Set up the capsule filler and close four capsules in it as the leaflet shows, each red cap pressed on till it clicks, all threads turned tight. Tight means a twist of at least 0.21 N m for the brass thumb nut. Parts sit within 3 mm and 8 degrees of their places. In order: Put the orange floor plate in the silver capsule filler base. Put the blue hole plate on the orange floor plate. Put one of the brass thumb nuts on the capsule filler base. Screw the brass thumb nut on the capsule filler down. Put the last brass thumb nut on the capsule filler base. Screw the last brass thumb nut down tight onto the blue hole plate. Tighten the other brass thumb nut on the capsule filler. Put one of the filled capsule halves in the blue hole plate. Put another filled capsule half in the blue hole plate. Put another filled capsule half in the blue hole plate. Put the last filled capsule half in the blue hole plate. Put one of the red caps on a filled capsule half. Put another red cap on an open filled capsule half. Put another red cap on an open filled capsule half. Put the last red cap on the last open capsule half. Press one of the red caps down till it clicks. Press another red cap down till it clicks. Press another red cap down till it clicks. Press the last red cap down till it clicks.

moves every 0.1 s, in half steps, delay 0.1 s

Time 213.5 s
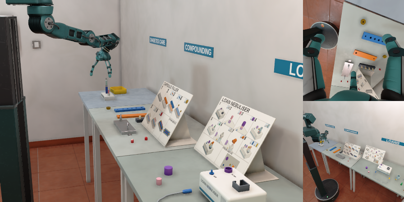C513 R419592847500600500600500507148t500416653i573542653m427542653e401529793

hold
R512508490500506500500t500506500i495497500m505497500
R528524476497514501500t500512500i490494500m510494500
R547540459496524500500t500511500i490494500m510494500
R560548446496532500500t500509500i491495500m509495500
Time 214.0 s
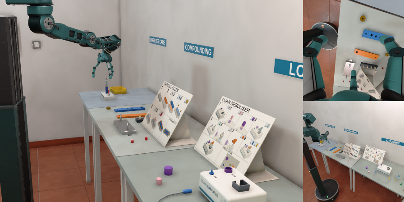C513 R424596842500600498600500497130t500427653i564537653m437537653e404533789

R566556435496536500500t500506500i491495500m509495500
R565554433497536501500t500505500i491495500m509495500
R562552429497536501500t500505500i491495500m509495500
R562546426497536501500t500507500i491495500m509495500
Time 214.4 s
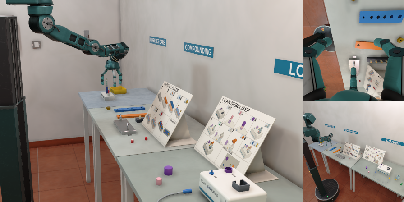C513 R438608828498600496596501471109t500434653i553531653m447531653e410544778

R560542421500536500500t500508500i497498500m503498500
R559536418503536499500t500508500i496498500m504498500
R556528412504536497500t500497500i498499500m502499500
R551520407505536498500t500511500i479488497m520488497
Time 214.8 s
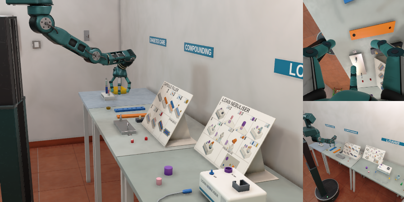C513 R451616810498600498584501446096t500441653i548528653m452528653e414555764

R538516402505536498500t500500499i499499500m501499500
R528512400504536500500t500504499m497502500
R518512397502536501500t500500499
R515512395499536502500t500501500
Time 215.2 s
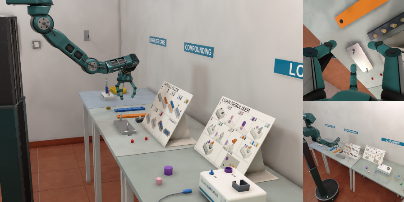C513 R458619788497600502566503425090t500445652i545526653m455526653e411567747

R513514394498536504500
R513514394499534502500
R511514393499534502500
R509512394497534501500
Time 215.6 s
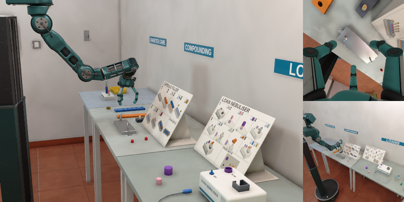C513 R461622765496600503544504410092t500445652i546527653m453527653e407574734

R506510395497534501500
R504510394498534499500
R500510394496534498500
R495508393496534498500
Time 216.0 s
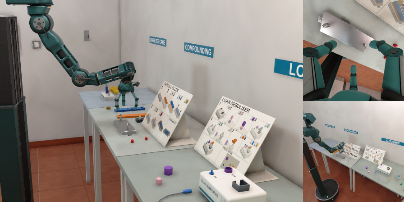C513 R462624742497600502520503402092t500445652i546527653m453527653e402579723

R491508393496536498500
R486508393496536498500
R480506397496534498500
R475506397496534498500
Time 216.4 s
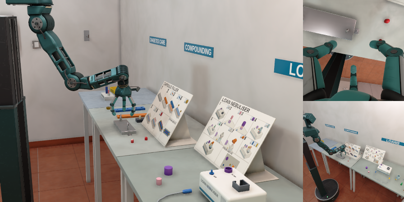C513 R459626719499600501494501400092t500445652i546527653m453527653e395582715

R476506413498528499500
R479504437498522499500
R487502464498512499500
hold
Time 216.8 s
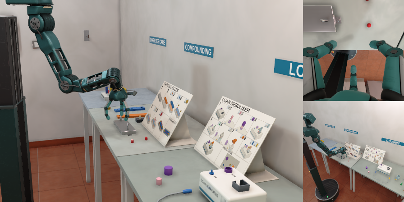C513 R454626704500600501477501403092t500445652i546527653m453527653e390584710

R500500500
hold
hold
B498500505
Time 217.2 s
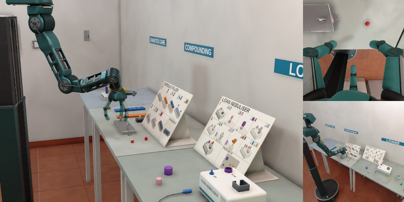C513 R454627704500600500477500403092t500445652i546527653m453527653e390584710

B492500517
B484500534
R496498503 B477499550
R494496503 B472498562
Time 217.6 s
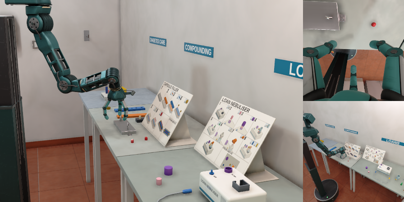C513 R450627714500600500486500401092t500445652i546527653m453527653e385584714

B469498568
B468498568
B471498563
B475499555
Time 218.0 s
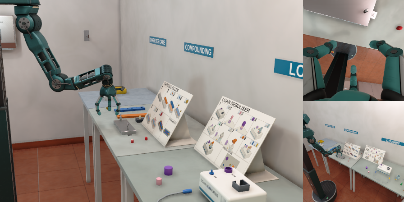C513 R435626735500600500506500400092t500445652i546527653m453527653e372584722

B480499543
B487499529
B495500513
R504502499 B505500506
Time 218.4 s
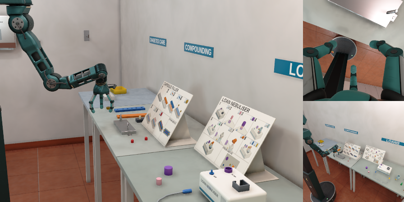C513 R427626744500600500516500401092t500445652i546527653m453527653e366584725

B516500510
B528500521
R507504505 B538501531
B548501539
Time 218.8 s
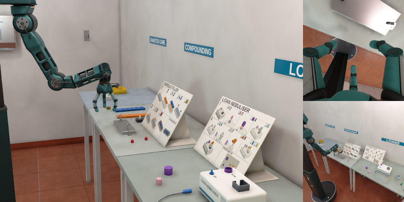C513 R435626754500600501521501402092t500445652i546527653m453527653e375584733

R503502508 B555502544
B561503549
B564503552
B566503550
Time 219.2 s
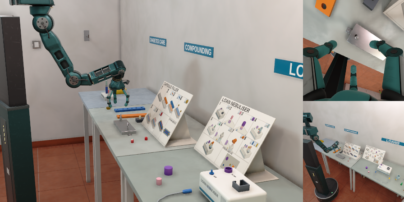C513 R451626785500600500534500406092t500445652i546527653m453527653e394584754

B566503550
R498500501 B564503550
B559503547
B553502541
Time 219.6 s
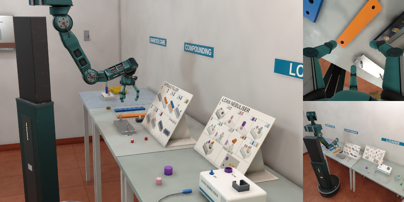C513 R464627823500600500550500413092t500445652i546527653m453527653e411584780

B544502533
B535501527
B524501518
R498496492 B513501509
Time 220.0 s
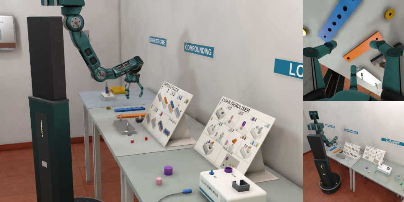C513 R467627839500600500555500417092t500445652i546527653m453527653e419584796

hold
hold
R497498497
hold
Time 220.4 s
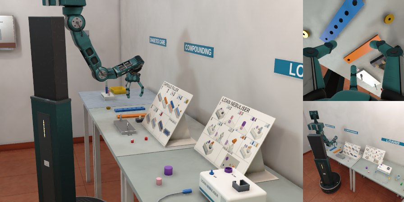C513 R467626839500600500556500417092t500445652i546527653m453527653e420584796

hold
hold
hold
hold
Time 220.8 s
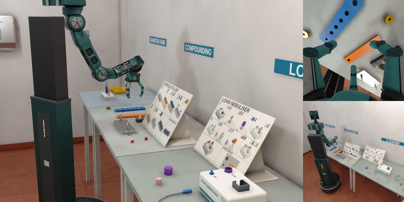C513 R468627840500600500556500417092t500445652i546527653m453527653e420584797

hold
R503506479500510500500 B500500500
R506516459500520500500
R507524440500530500500
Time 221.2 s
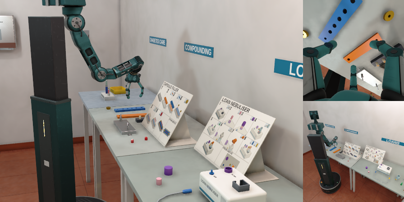C513 R468628835500600500550500413092t500445652i546527653m453527653e418585794

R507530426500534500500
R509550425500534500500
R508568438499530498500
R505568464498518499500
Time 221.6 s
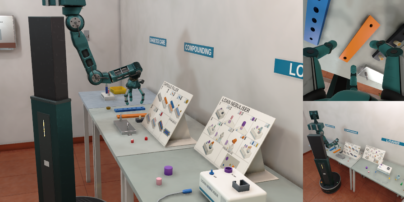C513 R470638820500600501527501404092t500445652i546527653m453527653e411588787

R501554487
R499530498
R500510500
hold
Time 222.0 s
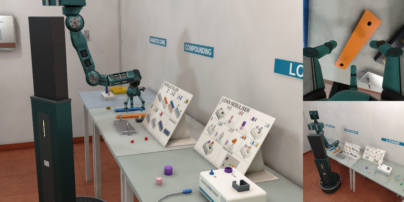C513 R470646819500600500525500403092t500445652i546527653m453527653e410588786

hold
hold
R492498486500502500500
R483500469500506500500
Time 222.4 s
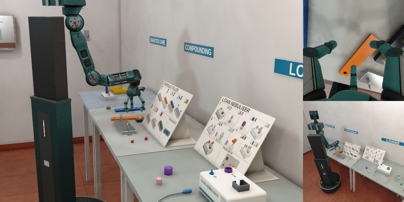C513 R469646818500600500524500403092t500445652i546527653m453527653e409589786

R475500455500508500500
R471498446500508500500
R473498453500506500500
R483500467500504500500
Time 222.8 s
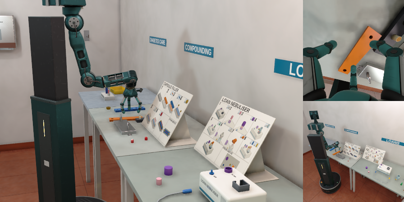C513 R464645807500600500519500402092t500445652i546527653m453527653e402590782

R492500486
hold
hold
R502500499500502500500
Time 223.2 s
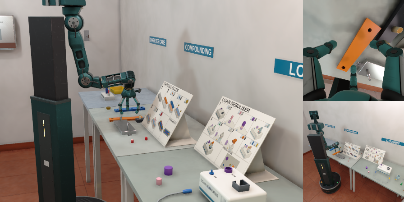C513 R463645806500600500518500402092t500445652i546527653m453527653e400591782

hold
R497500497
R488500485
R477500469
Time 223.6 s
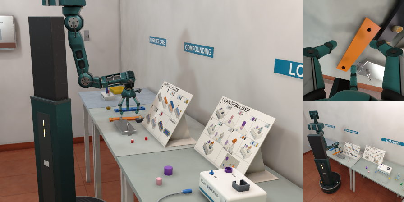C513 R462646804500600500517500401092t500445652i546527653m453527653e399591782

R476500465
R477500469500502500500
R487500483
hold
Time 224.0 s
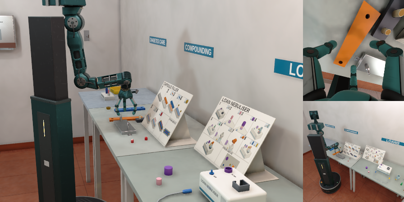C513 R457645798500600501516501401092t500445652i546527653m453527653e394591781

hold
hold
hold
R500514500
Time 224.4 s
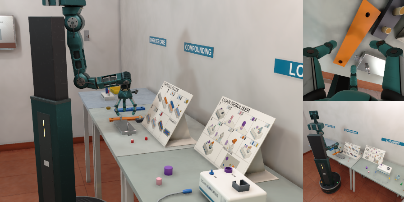C513 R458646798500600500516500401092t500445652i546527653m453527653e394591781

R500530500498498501500
R500538500
R500540500
R500534500
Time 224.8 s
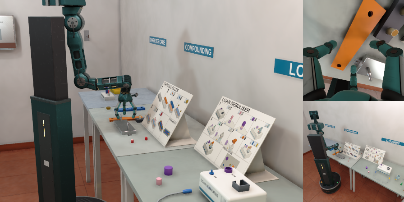C513 R458653798500600500517500401092t500445652i546527653m453527653e395591781

R500524500
R500512500
hold
hold
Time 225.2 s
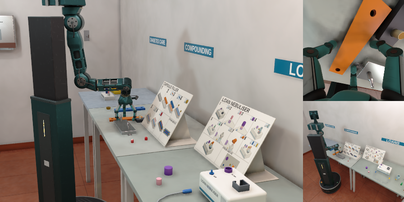C513 R458655798499600499517499401092t500445652i546527653m453527652e396591781

R505504503t500503500i498499500m503498501
R507500504t500509500i493496500m508495501
R507500502t500512500i490494500m511494501
R502498501t500512500i490494499m511494500
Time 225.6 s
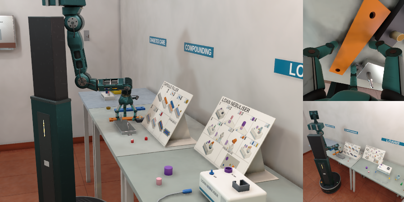C513 R459655798499600499517499401080t500453652i541524653m456525652e396591781

R496484499t500512500i489494500m510494500
R492462494500502500500t500498500i490494500m510494500
R491434484500510500500t500503499i495497499m505497499
R495418472500518500500t500508498i492495497m509495498
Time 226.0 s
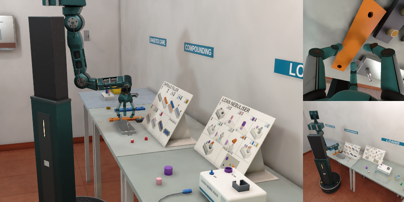C513 R458647797500600499514499401059t500459652i530517653m468518652e394591781

R495428460500528500500t500502500i498499500m502499500
R493448452500534500500t500503501m503499501
R494468448500538500500t500500501i500500501m500500501
R494480448500538500500t500512497i487493495m514492495
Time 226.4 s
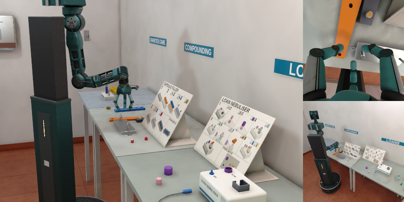C513 R456635787500600500491500400051t500464653i528516652m471517652e391592780

R494486448500538500500t500502500i501500500m501500500
R494490448498538501500t500505499i496498499m505497499
R494494448498538501500t500497502i507504503m494504503
R495496450500536500500
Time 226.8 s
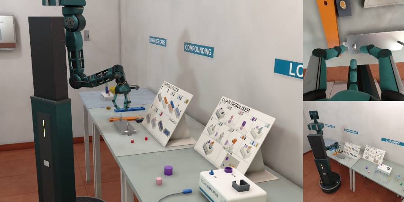C513 R455633776500600500463500407040t500470652i524514651m476514651e388592780

R497498449500536500500t500498501
R496500447498538501500i502501500m498501500
R494500448498538501500
R492498448500538500500
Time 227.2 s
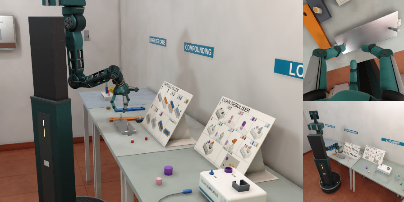C513 R454632765500600500438500421048t500468653i528516652m472516653e387592781

R494498448500538500500
R494500448498538501500
R495500450498536501500
R495500450498536501500
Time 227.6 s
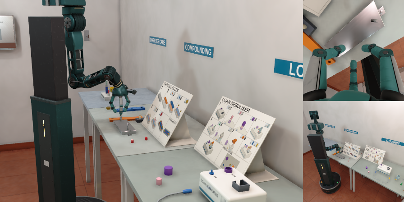C513 R453632753500600500419500442048t500468653i528516652m472516652e387592781

R496498447500538500500
R495498450500536500500
R495500460498528501500
R497500472498520499500
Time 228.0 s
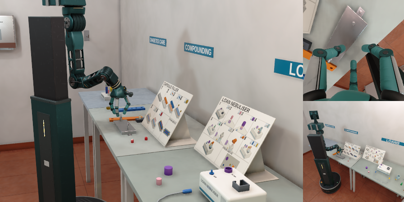C513 R452632743500600501407500464048t500468653i528516652m472516652e388592779

R498500486498510499500
hold
hold
R499500513500492500500t500497500i502501500m498501500
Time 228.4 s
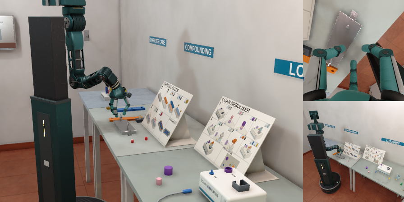C513 R451632741500600500405500468048t500468653i528516652m472516652e388592779

R500500525500482500500t500492500i507504500m493504500
R500500537500472500500t500487500i511507500m488507500
R499502544500468500500t500484500i515508500m485508500
R498502548500466500500t500485500i513508500m487508500
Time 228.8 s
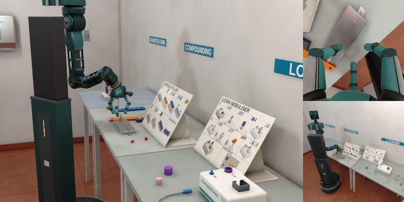C513 R451632748500600500412500452072t500455653i538522652m462522653e387592781

R498502548500464500500
R498500548502464501500
R498500548502464501500
R500502546500464500500
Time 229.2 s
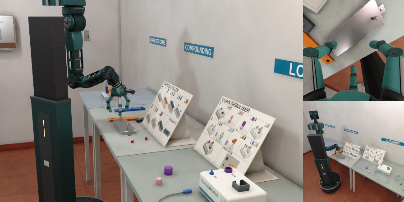C513 R451632759500600500428500430091t500446653i547527652m454527653e385592782

R500502546500466500500
R498502548502466499500
R498502548502464499500
R500502548500464500500
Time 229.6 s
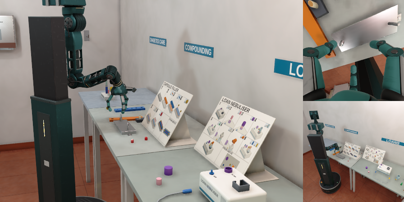C513 R451633770500600499452500412091t500446653i547527652m453527653e384592782

R500502548500466500500
R500502548502466501500
R498504548502464501500
R500504546502464499500
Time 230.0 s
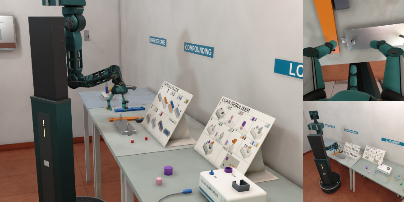C513 R451634779500600500474500404091t500446653i547527652m453527653e385592781

R498508546500466500500
R498512548500466500500
R498516548500466500500
R500526548502464499500
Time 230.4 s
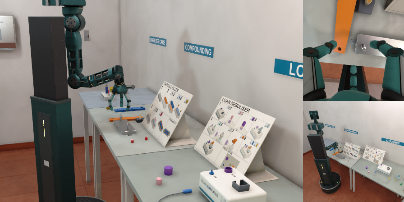C513 R450636790500600499500499400091t500446653i547527652m453527653e386592781

R501538543502466501500
R500542529502478499500
R500540515500490500500
R499526504
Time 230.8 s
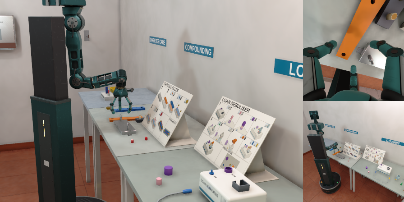C513 R451645797499600499517500402092t500446653i547527652m453527653e388592781

hold
hold
hold
R498514501
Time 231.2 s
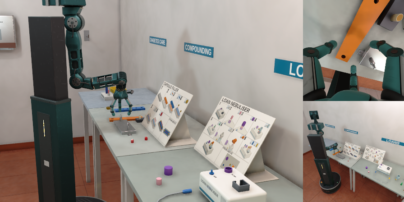C513 R451646796500600500517500401092t500446653i547527652m453527653e388592781

R498528499502498499500
R498538499
R500540500
R500534500
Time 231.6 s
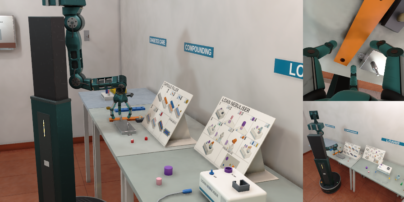C513 R450653796500600500518501402092t500446653i547527652m453527653e388592781

R500524500
R500512500
hold
hold
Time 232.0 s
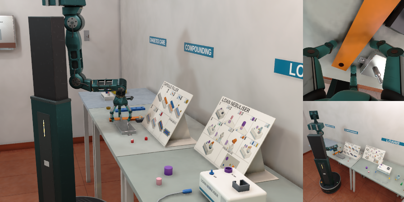C513 R450656796500600500518500402092t500446653i547527652m453527652e388592781

Rt500505500i495497500m505497500
Rt500511500i490494500m510494500
Rt500512500i489494500
Rt500512500i490494500m510494500
Rt500501500i490494500m510494500
